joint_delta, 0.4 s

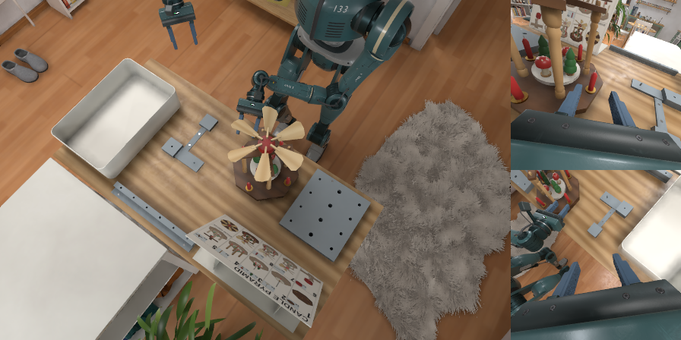R joints 101 83 -84 108 -70 79 -26, 436 -344 1103, 30 40 -87, 80 -61 0, 60. L joints 27 -9 -61 83 -49 -89 -104, 514 -32 896, 88 32 -34, 35 -94 1, 50. Torso joints 411. Base. Camera 973 350 2078, -28 -21 -94, -58 81 -1

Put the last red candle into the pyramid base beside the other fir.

L472540460619523512430499 B500500500
